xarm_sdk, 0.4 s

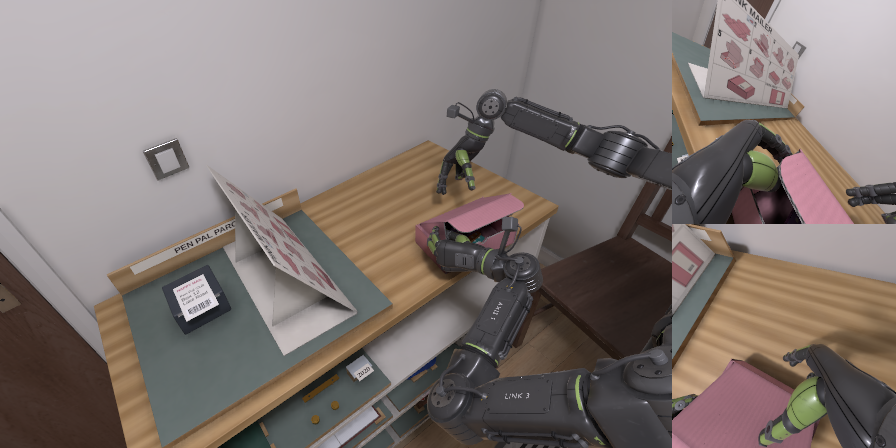R 611 -116 128, -45 51 -74, 83 -8 -55, 96, tips 15 -12 123, 24 106 124, 6 106 125, -10 40 66, -21 39 59. L 540 24 106, 81 -52 -28, -54 -84 -1, 0, tips 14 -41 123, 23 -56 126, 8 -56 128, -10 -43 56, -22 -41 51. Base. Camera 95 608 785, 63 -41 -66, -62 -77 -12
right.set_servo_cartesian([610.6, -116.0, 128.3, -143.0, -22.9, 68.5])
right.set_gripper_position(850)
right.move_thumb(14.7, -12.3, 122.8)
right.move_index(24.0, 105.6, 124.3)
right.move_middle(6.4, 106.0, 125.5)
right.move_ring(-9.7, 40.4, 65.9)
right.move_little(-21.2, 38.7, 59.4)
left.set_servo_cartesian([539.7, 24.1, 106.1, -177.9, -73.6, -34.7])
left.set_gripper_position(0)
left.move_thumb(13.9, -41.1, 123.3)
left.move_index(23.3, -56.0, 126.0)
left.move_middle(7.7, -55.5, 128.1)
left.move_ring(-9.7, -42.6, 55.9)
left.move_little(-22.2, -41.5, 50.6)
base.move(0.0, 0.0, 0.0)

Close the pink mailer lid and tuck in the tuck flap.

right.set_servo_cartesian([609.4, -100.0, 111.9, -137.0, -20.7, 66.5])
right.move_thumb(14.7, -12.1, 122.9)
right.move_index(23.9, 106.0, 124.0)
right.move_middle(6.3, 106.1, 125.5)
right.move_ring(-9.7, 40.3, 65.5)
right.move_little(-20.7, 38.9, 58.7)
left.set_servo_cartesian([540.1, 23.6, 102.9, -178.0, -72.9, -34.8])
left.move_thumb(14.4, -60.2, 114.8)
left.move_index(21.7, -46.5, 122.4)
left.move_middle(5.8, -45.5, 123.1)
left.move_ring(-9.8, -42.3, 56.2)
left.move_little(-21.8, -41.5, 50.9)
base.move(0.0, 0.1, 0.0)
